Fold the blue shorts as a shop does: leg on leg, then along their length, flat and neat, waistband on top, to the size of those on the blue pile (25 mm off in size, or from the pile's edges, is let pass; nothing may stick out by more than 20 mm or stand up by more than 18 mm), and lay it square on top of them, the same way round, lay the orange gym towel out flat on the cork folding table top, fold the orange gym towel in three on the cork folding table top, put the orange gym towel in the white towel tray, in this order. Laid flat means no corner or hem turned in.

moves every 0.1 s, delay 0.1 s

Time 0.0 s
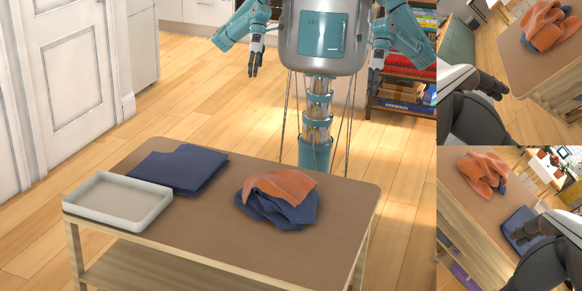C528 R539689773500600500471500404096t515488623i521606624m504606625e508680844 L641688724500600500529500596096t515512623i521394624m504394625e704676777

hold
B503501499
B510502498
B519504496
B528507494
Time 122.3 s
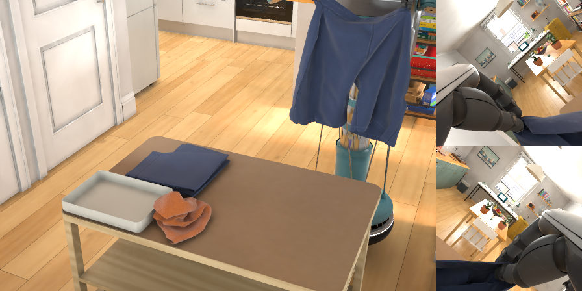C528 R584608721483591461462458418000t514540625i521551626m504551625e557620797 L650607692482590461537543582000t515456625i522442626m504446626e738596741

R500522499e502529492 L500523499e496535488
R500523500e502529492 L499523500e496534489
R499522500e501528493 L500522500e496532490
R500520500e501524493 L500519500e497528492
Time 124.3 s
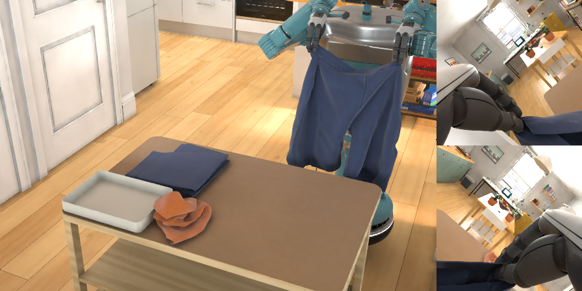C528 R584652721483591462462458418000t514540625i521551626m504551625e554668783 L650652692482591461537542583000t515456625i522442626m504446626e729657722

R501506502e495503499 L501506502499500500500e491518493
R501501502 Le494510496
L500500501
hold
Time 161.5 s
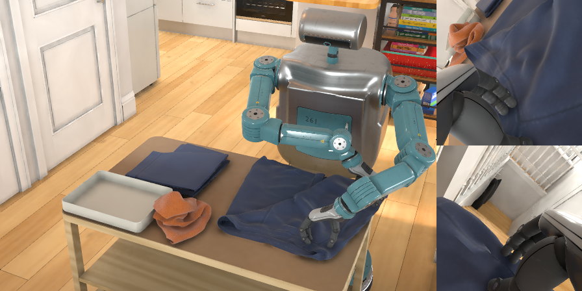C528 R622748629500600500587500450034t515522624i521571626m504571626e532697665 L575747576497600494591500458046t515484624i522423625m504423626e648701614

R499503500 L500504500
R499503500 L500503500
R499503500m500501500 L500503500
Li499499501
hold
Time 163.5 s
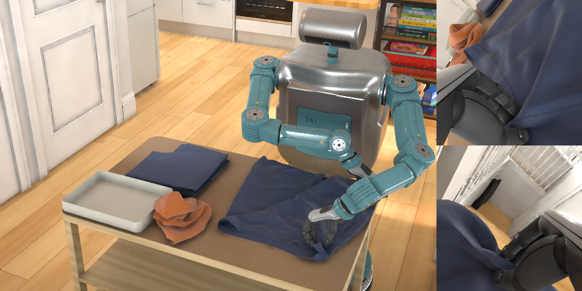C528 R621748629500600500587500450005t515534625i521553626m504555625e532697665 L574748576496600494591501458015t515470625i521440626m504441626e647701614

Rt500502499m500494499 Lt500494499i500508499m500506499
Ri500498499m500494499 Lt500493500i500503499m500506500
Rt501508498i499497499m500499499 Lt500493500m500506500
Rt501514497i499494498m500498498 Lt500492499m500506499
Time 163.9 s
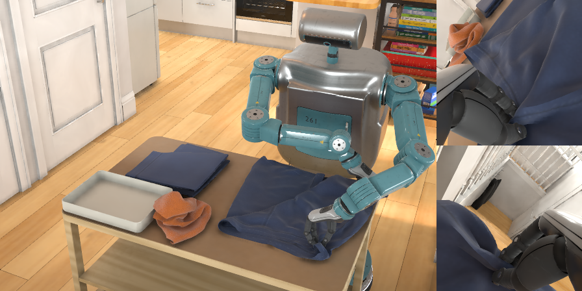C528 R621748629500600500587500450002t515534625i522550626m504551626e532697665 L574748576496600494591501458005t515466625i521444626m504447626e647701614

Rt502518495i498490496m500497497 Lt500492497i500508498m500504498
Rt502519494 Lt501487496i500512497m501505497
Ri499489496 Lt501482494i499514496m501507497
Lm501507497
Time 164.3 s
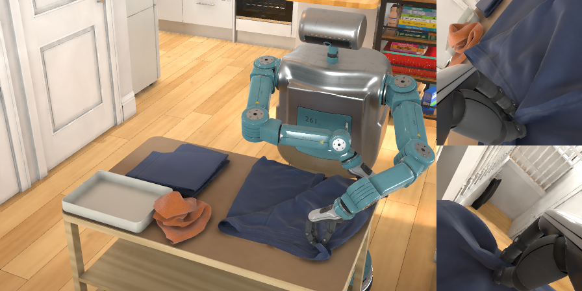C528 R621748629500600500587500450000t514536625i521550626m504551625e532697665 L574748576497600494591501458002t515464625i522446626m504449626e647701614

Rm501495498
Li499511496
hold
hold
Lt501481494
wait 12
Le501497499
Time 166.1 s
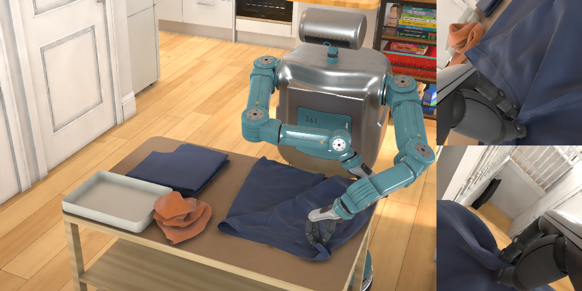C528 R621748629500600500587500450000t515536625i523550626m504551625e532697665 L574748576497600494591500458001t515464626i522448626m504449626e647701614

hold
Le502493498
R499503499 L502503499
R500500499 L502500498
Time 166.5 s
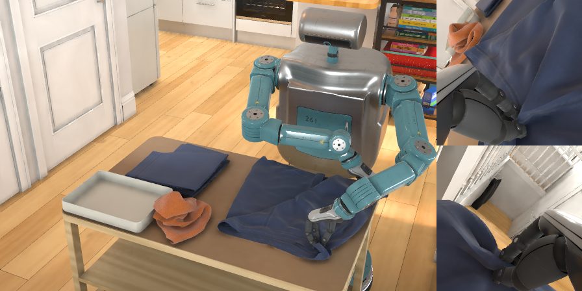C528 R621748629500600500587500450000t515536625i523550626m504551625e532697665 L574748576497600494591500458001t515464626i522448626m504449626e648698613

R500496499 L502497498
R501491498 L502491498
R502486498 L502486499e504490497
R503483498 L502482498
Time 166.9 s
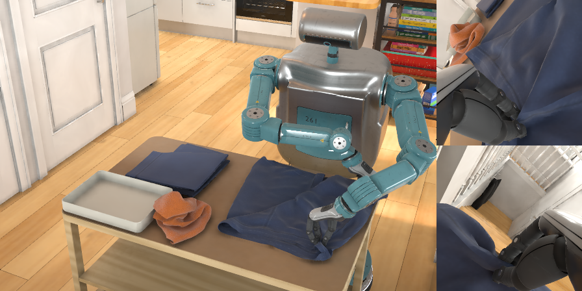C528 R621746629500600500586500450000t515536625i523550626m504551625e532696665 L575745575497600494591500458001t515464626i522448626m504449626e648698613

R504480497 L503481497
R504479496499500498500 L503480497500500501500
R504479496498500497500e499489498 L504481497499500501500
R504479496497500496500 L505482496499500501500
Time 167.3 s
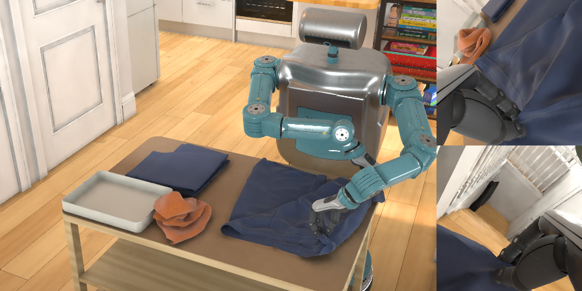C528 R623736627502600499586497450000t515536625i523550626m504551625e533691664 L576736574496600493591501458001t515464626i522448626m504449626e651692611

R505479496497500496500 L505482496499500502500
R505479496498500496500 L506483496
R505480496498500496500e499485498 L506483496499501502500
R505480495498500495500e498481498 L506483495
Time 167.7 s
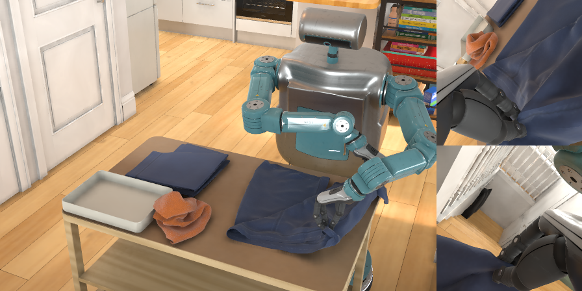C528 R625728626507600496586491450000t515536625i523550626m504551625e532689663 L578730573494600492591502458001t515464626i522448626m504449626e652690611

R505480495498500495500e499483499 L507484495500500502500
R506480495497500496500e500483499 L508484495499500502500
R506480495497500496500e501482499 L509485494
R507481495498500496500e502485499 L509485494499500501500
